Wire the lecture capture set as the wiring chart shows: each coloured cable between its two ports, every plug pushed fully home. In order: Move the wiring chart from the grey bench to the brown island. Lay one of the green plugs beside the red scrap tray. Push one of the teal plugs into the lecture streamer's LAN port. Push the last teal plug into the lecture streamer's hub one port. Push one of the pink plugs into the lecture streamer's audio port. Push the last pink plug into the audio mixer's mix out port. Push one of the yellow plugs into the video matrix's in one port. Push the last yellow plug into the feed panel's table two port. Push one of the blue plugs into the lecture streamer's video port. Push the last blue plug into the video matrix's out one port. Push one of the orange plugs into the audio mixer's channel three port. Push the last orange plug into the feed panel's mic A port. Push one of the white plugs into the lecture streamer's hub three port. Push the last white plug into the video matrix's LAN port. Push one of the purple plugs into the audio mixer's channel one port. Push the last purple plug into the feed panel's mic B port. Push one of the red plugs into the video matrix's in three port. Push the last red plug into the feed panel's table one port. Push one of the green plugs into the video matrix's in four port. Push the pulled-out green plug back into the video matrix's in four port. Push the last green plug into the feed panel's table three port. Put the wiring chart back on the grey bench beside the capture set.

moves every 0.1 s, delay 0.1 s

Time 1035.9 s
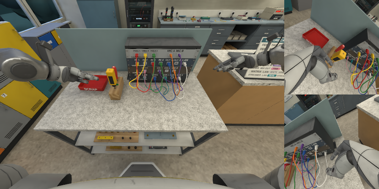C549 R610574365417556505530538587017t515527634i516574635m507546580r489544571e651523253 L441573347585550516543450425016t515472634i516426635m507454580r489456571e352517256 E500548

R510463450510517484500 L443471483509495516500
R510466451509517484500 L443473483509495517500e500517448
R509469453507516484500 L443473483508494517500
R508472456505515486500e484493449 L444473482508494517500
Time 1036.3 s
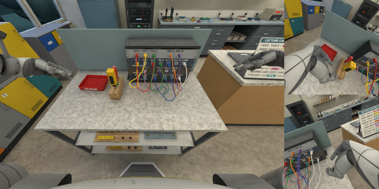C548 R616557344439571536561511579017t515527634i516574635m507546580r489544571e646516217 L414560340569565532559475423016t515472634i516426635m507454580r489456571e350524227 E500548

R508476463502511490500 L446476483506494517500
R507481470501506494500 L450478485506494516500
R505489483 L457481487504495511500
L465484489502497507500
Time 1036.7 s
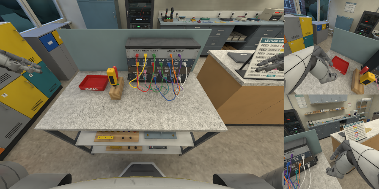C548 R619548330455576547572499570017t515527634i516574635m507546580r489544571e641515203 L392550335550575544568497427016t515472634i516426635m507454580r489456571e353529213 E500548

R501499500 L479491494e502507491
L492496499
L499499500
hold
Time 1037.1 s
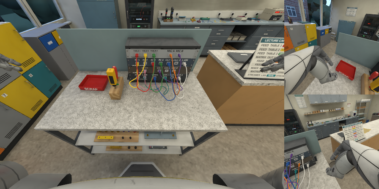C548 R620548330455576547571500570017t515527634i516574635m507546580r489544571e641515203 L384547333546576545570500428016t515472634i516426635m507454580r489456571e354531211 E500548

hold
hold
R501499498
R501499498
hold
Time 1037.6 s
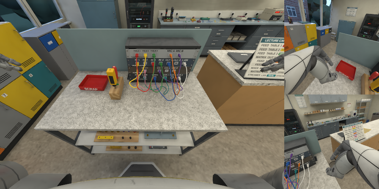C548 R620548329454576546571500570017t515527634i516574635m507546580r489544571e641515203 L384547333546576545570500428016t515472634i516426635m507454580r489456571e354531211 E500548

hold
B500498500
B500494500
B500488500
B499481500
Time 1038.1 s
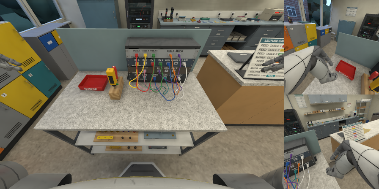C548 R620547329455576546571500570017t515527634i516574635m507546580r489544571e641515203 L384547333547576545570500428016t515472634i516426635m507454580r489456571e354531211 E500548

R503501498500500500500 B499474500
R504501498 B499468499
B499461499
B498455500
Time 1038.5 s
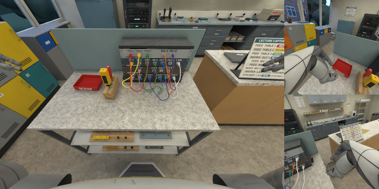C548 R620548329455576546572500570017t515527634i516574635m507546580r489544571e639515203 L384547333546576545570500428016t515472634i516426635m507454580r489456571e352531211 E500548

B498450500
B498446499
B498441499
B498436500
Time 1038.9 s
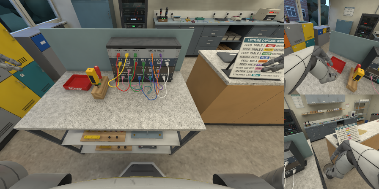C548 R620548329455576546572500570017t515527634i516574635m507546580r489544571e638515203 L384547333546576545570500428016t515472634i516426635m507454580r489456571e351531211 E500548

B498433500
B498430499
B497427499
B497425499
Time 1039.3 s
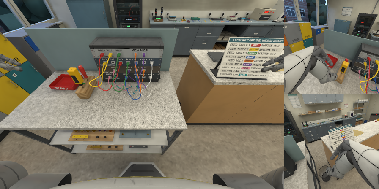C548 R620548329455576546571500570017t515527634i516574635m507546580r489544571e637515203 L384547333546576545570500428016t515472634i516426635m507454580r489456571e350531211 E500548

B497424499
B498424499
B498424500
B498424500
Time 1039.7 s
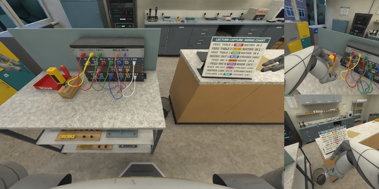C548 R620548329455576546571500570017t515527634i516574635m507546580r489544571e637515203 L384547333546576545570500428016t515472634i516426635m507454580r489456571e349531211 E500548

B497426499
B497428499
B497430499
B498432500
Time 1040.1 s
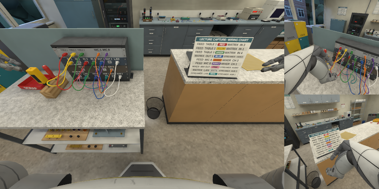C548 R620548329455576546571500570017t515527634i516574635m507546580r489544571e641515203 L384547333546576545570500428016t515472634i516426635m507454580r489456571e353531211 E500548

B498436500
B498441499
B498445499
B498450500
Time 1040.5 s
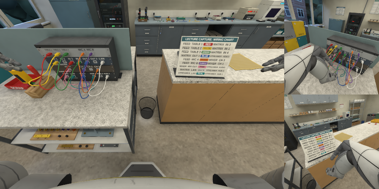C548 R620548329455576546571500570017t515527634i516574635m507546580r489544571e640515203 L384547333546577545570500428016t515472634i516426635m507454580r489456571e353531211 E500548

B499455500
B499461499
B499468499
B499474500
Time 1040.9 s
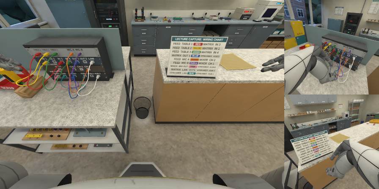C548 R620548329454576546571500570017t515527634i516574635m507546580r489544571e640515203 L384547332546577545570500428016t515472634i516426635m507454580r489456571e353531210 E500548

B499480500
B499487500
B500494500
B503496500
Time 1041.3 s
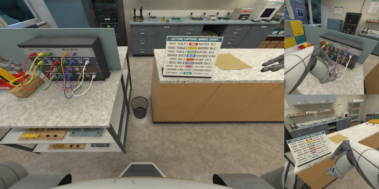C548 R620548329454576546571500570017t515527634i516574635m507546580r489544571e640515203 L384547333546577545570500428016t515472634i516426635m507454580r489456571e352531211 E500548

B510492500
B518484500
B526476501
B533469501
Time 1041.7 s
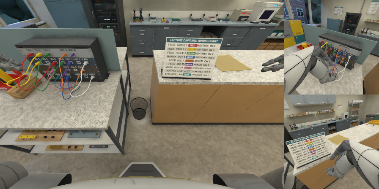C548 R620547329455576547572499570017t515527634i516574635m507546580r489544571e643515204 L384547333547576545570500428016t515472634i516426635m507454580r489456571e355531212 E500548

B539464500
B544459500
B547456501
B550454501
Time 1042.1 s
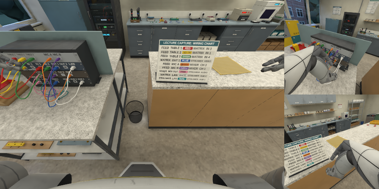C548 R620548329455576547571500570017t515527634i516574635m507546580r489544571e639515200 L384547333546576545570500428016t515472634i516426635m507454580r489456571e351531209 E500548

B551453500
B551452500
B550454501
B547457501
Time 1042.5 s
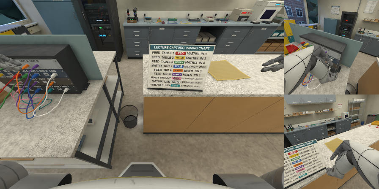C548 R620548329455576546571500570017t515527634i516574635m507546580r489544571e638515200 L384547333546576545570500428016t515472634i516426635m507454580r489456571e351531208 E500548

B542461500
B536466500
B529472500
B522479500
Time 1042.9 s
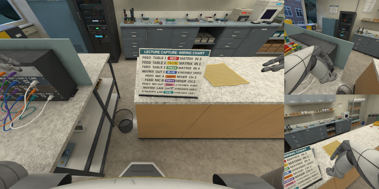C548 R620548329454576546571500570017t515527634i516574635m507546580r489544571e640515201 L384547332546577545570500428016t515472634i516426635m507454580r489456571e353531209 E500548

B514487500
B506495500
hold
hold
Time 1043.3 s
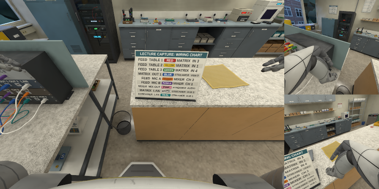C548 R619548329454576546571500570017t515527634i516574635m507546580r489544571e640515201 L383547332546577545570500428016t515472634i516426635m507454580r489456571e353531209 E500548

hold
hold
hold
hold
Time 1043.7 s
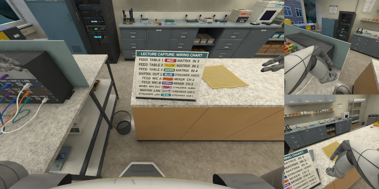C548 R620548329455576546571500570017t515527634i516574635m507546580r489544571e641515203 L384547333546576545570500428016t515472634i516426635m507454580r489456571e354531211 E500548

hold
hold
Rt500499500i500502501m500501501
Rt498491502i500511503m499501513r500499505
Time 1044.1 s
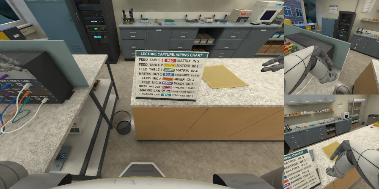C548 R620548329455576546571500570017t515527634i516574635m507546580r489544571e641515203 L384547333546576545570500428016t515472634i516426635m507454580r489456571e354531211 E500548

Rt496478502i503523502m498510534r499500526
Rt495469500i506530500m497539550r498528553
Rt496474498i506523498m499562540r498559553
Rt498483497i506514498m502554520r500562531
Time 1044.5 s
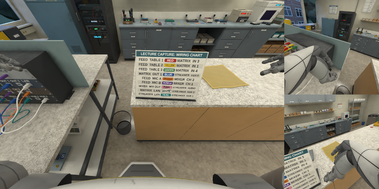C548 R620548329455576546571500570068t510501636i520603637m504569626r488555615e641515203 L384547333546576545570500428016t515472634i516426635m507454580r489456571e354531211 E500548

Ri504506498m503527503r501543506
Rm502510499r501519498
hold
R496493503t500503501i500501500m500497500r500496500
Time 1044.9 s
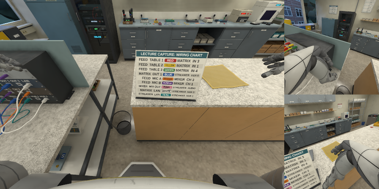C548 R620548329455576546571500570104t509490633i525608636m507612635r488612631e641515203 L384547333546576545570500428016t515472634i516426635m507454580r489456571e354531211 E500548

R487482511499499500500t501506501i500498499m500492500r500490500
R476477523496496498500t501509500i500494499m500489500r500488500
R464478536491491496500t502510500i500492499m500489500r500489500
R457483544488487494500t502509499i500491499m500489500r500490500
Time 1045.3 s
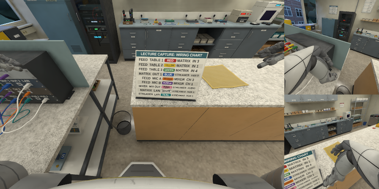C548 R613541336454579542569501573088t510498634i525603636m507603635r488601631e644514211 L384547333546576545570500428016t515472634i516426635m507454580r489456571e354531211 E500548

R453487548488485493500t502510500i500491500m500489500r500489500
R452490548488485492500t502510500i500490500m500489500r500489500
R451491547488485491500t502511500i500489500m500489500r500489500e488505602
R449493545489485491500t502511500i500489500m500495500r500495500
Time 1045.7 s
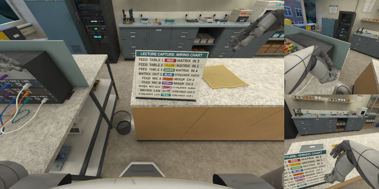C548 R594537355456589516552511584063t512510634i525591635m507588635r488587631e649516250 L384547332546577545570500428016t515472634i516426635m507454580r489456571e353531210 E500548

R448494545490484490500t501504500i500495500m500495500r500497500
R449497545491484489500t500503500i500496500
R449499546491484489500t500499500i500499500m499500500
R449502545492483489500t500506500i500496500m500499500
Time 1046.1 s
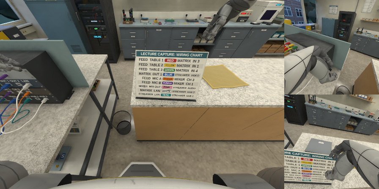C548 R574535373468595492534519592048t513518634i525583635m507582635r488583631e637516288 L384547332546577545570500428016t515472634i516426635m507454580r489456571e354531210 E500548

R449506544493483488500t500501500i500499500
R452512539494484488500t500501500m500499500
R456520532495485489500t500500501m500499500
R467527521496488491500t500501500
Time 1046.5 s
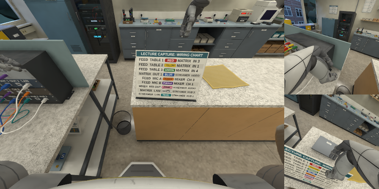C548 R552540392490596473513528595046t513519634i525581635m506582635r488582631e606513317 L384547332546576545570500428016t515472634i516426635m507454580r489456571e354531209 E500548

R481532509499492494500t500501500
R494532499500496497500
R501529493
R502525491
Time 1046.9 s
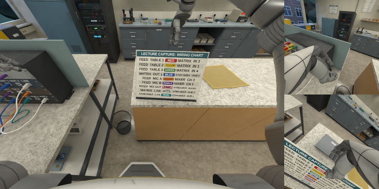C548 R547552394499595470507530595044t514521634i525581635m507581635r488582631e602517321 L384547332546576545570500428016t515472634i516426635m507454580r489456571e354531209 E500548

R500522492501500501500
R500521493
R501519493
R502517493
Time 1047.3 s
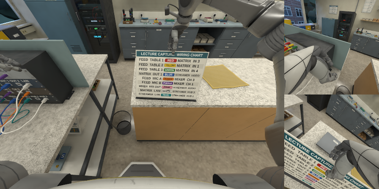C548 R546562391498596471507529595044t514520634i525581635m507581635r488582631e607523320 L384547332546576545570500428016t515472634i516426635m507454580r489456571e354531209 E500548

R501514494
R501511495t500503500i500497500m500497500r500496500
R501505497t501505500i500495500m500495500r500495500
Rm500495500r500495500
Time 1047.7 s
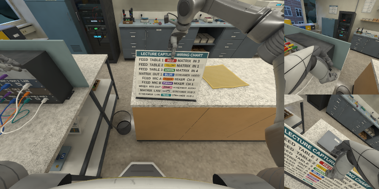C548 R546567389498596471507529595042t514522634i525580635m507580635r488580631e608525320 L384547332546576545570500428016t515472634i516426635m507454580r489456571e354531209 E500548

Rt501504500i500496500m500495500r500495500
Rt501504500i500496500m500495500r500495500
Ri500496500m500495500r500495500
Rt501504500i500496500m500495500r500495500
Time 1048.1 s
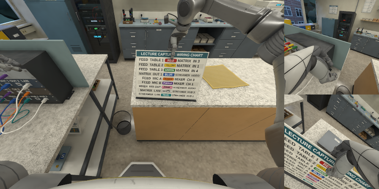C548 R546567389498596471507529595029t515528634i525573635m507572635r488573631e608525320 L384547332546576545570500428016t515472634i516426635m507454580r489456571e354531209 E500548

Rt501504500i500496500m500495500r500495500
Ri500496500m500495500r500495500
Rt501504500i500495500m500495500r500495500
Rt501504500i500495500m500495500r500495500
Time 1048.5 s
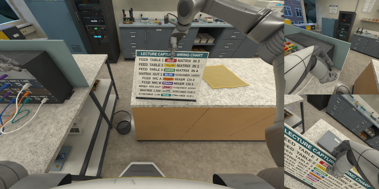C548 R546567389498596471507529595019t515532634i525568635m506566635r489567631e608525320 L384547332546576545570500428016t515472634i516426635m507454580r489456571e354531209 E500548

Ri500495500m500495500r500495500
Rt501504500i500495500m500495500r500495500
Rt501504500i500495500m500495500r500495500
Ri500495500m500495500r500495500
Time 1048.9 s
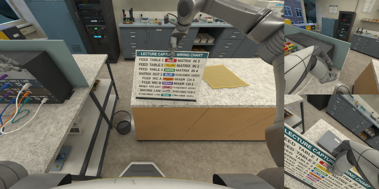C548 R546567389498596471507529595009t516536634i525563635m507561636r489561632e608525320 L384547332546576545570500428016t515472634i516426635m507454580r489456571e354531209 E500548

Rt501504501i500495500m500500499r500499500
Rt501504500i500495500m500501499
Rt501505500i500498500
Rt500502500i500498499r500499499
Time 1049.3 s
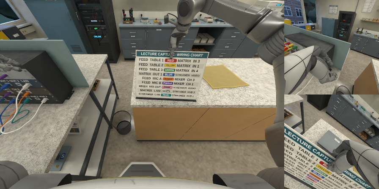C548 R546567389498596471507529595003t517541635i525559636m507561635r488560632e608525320 L384547332546576545570500428016t515472634i516426635m507454580r489456571e354531209 E500548

Rt501512496i498491497m500496499r500497499
Rt502523490i497484493m499493497r500495498
Rt504531485i496479491m499490496r500494498
Rt503530486
R501497494t503530486i497480491
R501495486t503530486i502479491
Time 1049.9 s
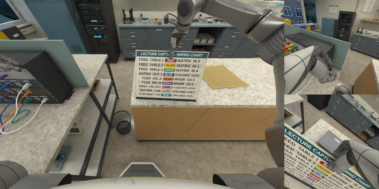C548 R546567389498596471507529595000t517543634i518558636m506558635r488559631e609525319 L384547332546576545570500428016t515472634i516426635m507454580r489456571e354531209 E500548

R500490478t503530486
R499484474t502530486r501495498
R499476474t502530485
R499467477t502530485
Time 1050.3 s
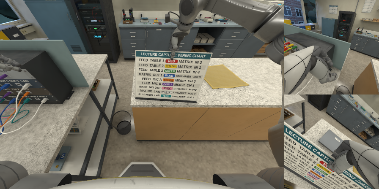C549 R546564382498596471507529595000t517543634i521558636m506558635r488558631e612523317 L384547332546576545570500428016t515472634i516426635m507454580r489456571e354531209 E500548

R498461477t502530485
R494461475t502531485
R489466473t502531485r500499500e495481496
R483472472t502531485i500479490e492482498
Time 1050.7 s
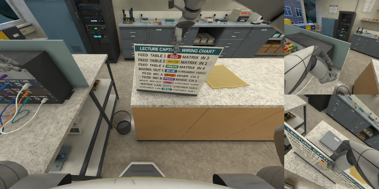C549 R544551372498596472507528596000t517542634i521558636m506557635r489556630e613516313 L384547332546576545570500428016t515472634i516426635m507454580r489456571e354531209 E500548

R478476472t501531485
R474479474t501531485r500498499
R474482476t501531485
R475485478t501531485
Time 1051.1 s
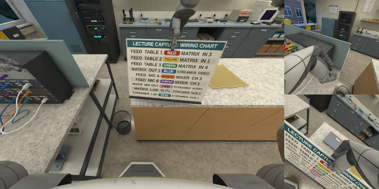C548 R535542362498596471507529596000t517542634i522558636m506558635r489557631e610509313 L384547332546576545570500428016t515472634i516426635m507454580r489456571e354531209 E500548

R477487480t501530485
R479488482t500531485
R482490483t500531485
R484491484t500531485
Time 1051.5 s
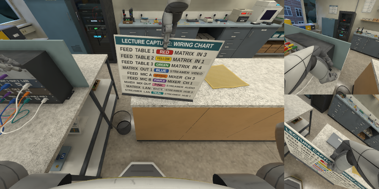C549 R524538353498596471507529596000t517542634i522558636m506558635r489557631e602505315 L384547332546576545570500428016t515472634i516426635m507454580r489456571e354531209 E500548

R489493489t500531485
R495495494t500531485
Rt500531485
Rt499530485
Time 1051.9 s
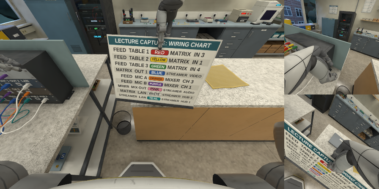C548 R520536349498596471507529595000t517542634i522558636m506558635r489557631e600504316 L384547332546576545570500428016t515472634i516426635m507454580r489456571e354531209 E500548

Rt499530485r499498499
R501496499t499531485
Rt499531485
Rt499531485r500499500 B496503500
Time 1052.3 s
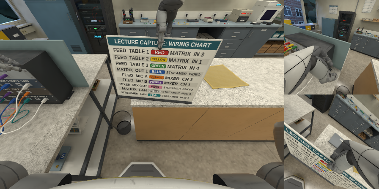C549 R520536349498596471507529595000t517542634i522558636m506558635r488556631e600503316 L384547332546576545570500428016t515472634i516426635m507454580r489456571e354531209 E500548

Rt499531485 B488508500
Rt498531485 B479514500
Rt498531485 B471520501
Rt498531485 B463526501
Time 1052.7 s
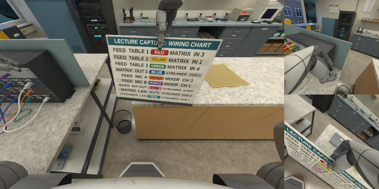C549 R519537349498596471507529595000t517542634i522558636m506558635r488557631e599503314 L384547331546577545570500428016t515472634i516426635m507454580r489456571e353531207 E500548

Rt498531485 B456530501
Rt498531485 B451534501
Rt497531485 B447537501
Rt497531485 B444539501
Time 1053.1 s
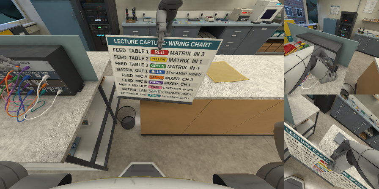C549 R520536349498596471507529595000t517542634i522558636m506558635r488557631e600503316 L384547331546576545570500428016t515472634i516426635m507454580r489456571e354531208 E500548

Rt497531485 B441540502
Rt497530485 B441540502
Rt497530485 B443539501
Rt496530485 B445538501
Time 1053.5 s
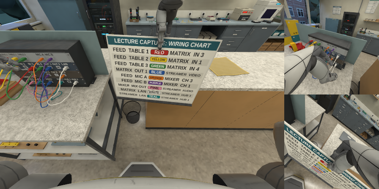C548 R520536349498596471507529595000t517542634i522558636m506558635r488557631e600503316 L384547332546576545570500428016t515472634i516426635m507454580r489456571e354531209 E500548

Rt496530485 B449536501
Rt496530485 B455532501
Rt496530486 B461527501
Rt495530486 B468522501
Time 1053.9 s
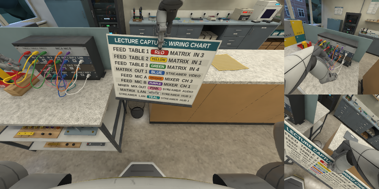C548 R520536350498596471507529595000t517542634i522558636m506558635r488557631e600504315 L384547332547576545570500428016t515472634i516426635m507454580r489456571e353531208 E500548

Rt495530486 B476516500
Rt495530486 B485510500
Rt495530486 B493505500
Rt495530486 B497507500
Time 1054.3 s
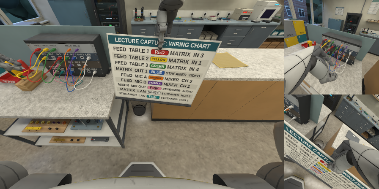C548 R520536350498596471507529595000t517542634i522558636m506558635r488557631e601504317 L384547332546576545570500428016t515472634i516426635m507454580r489456571e354531211 E500548

Rt494530486 B496516500
Rt494530486m500493496 B493528500
Rt494530486 B490539501
Rt494530485 B488548501
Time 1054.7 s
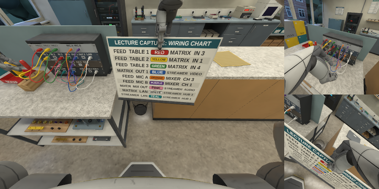C549 R519537349497596471507529595000t517542634i522558636m506557634r488556631e595503315 L384547331546577545570500428016t515472634i516426635m507454580r489456571e350531207 E500548

Rt494531485 B486555500
Rt494531485 B485560500
Rt494530485 B484561500
Rt493530485 B484561501
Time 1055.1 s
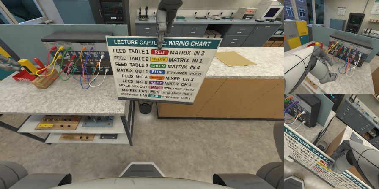C548 R520536349498596471507529595000t517542634i522557636m506557634r488557631e600503316 L384547332546576545570500428016t515472634i516426635m507454580r489456571e354531209 E500548

Rt493530485 B485558501
Rt493530486i499480491 B487552500
Rt493530486 B489544500
Rt493530486i498481491 B491535500
